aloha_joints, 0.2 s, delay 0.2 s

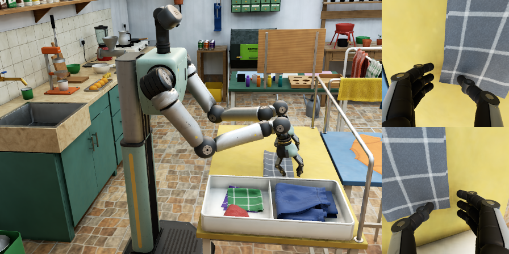R joints 29 -2 -22 79 36 -96 -13, 651 -125 33, 23 -1 -97, 97 -1 23, 46, tips 0 -33 145, 23 31 147, 0 31 147, -23 31 147. L joints 31 -4 -23 77 38 -95 -15, 656 110 33, 23 0 -97, -97 1 -23, 46, tips 0 33 145, 23 -31 147, 0 -31 146, -23 -31 147. Torso joints 754. Base. Camera 484 -1654 869, -17 91 -37, 98 17 -4
[0.534, -0.069, -0.394, 1.344, 0.656, -1.661, -0.264, 0.36, 0.000, 0.033, 0.145, 0.023, -0.031, 0.147, 0.000, -0.031, 0.146, -0.023, -0.031, 0.147, 0.513, -0.039, -0.388, 1.385, 0.621, -1.679, -0.221, 0.36, 0.000, -0.033, 0.145, 0.023, 0.031, 0.147, 0.000, 0.031, 0.147, -0.023, 0.031, 0.147, 0.754, 0.000, 0.000, 0.000]

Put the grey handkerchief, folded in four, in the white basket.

[0.526, -0.074, -0.389, 1.353, 0.655, -1.613, -0.266, 0.37, 0.000, 0.033, 0.145, 0.023, -0.031, 0.147, 0.000, -0.031, 0.147, -0.023, -0.031, 0.147, 0.505, -0.046, -0.380, 1.394, 0.620, -1.631, -0.226, 0.37, 0.000, -0.032, 0.144, 0.023, 0.031, 0.146, 0.000, 0.032, 0.146, -0.023, 0.031, 0.147, 0.754, 0.000, 0.000, 0.000]
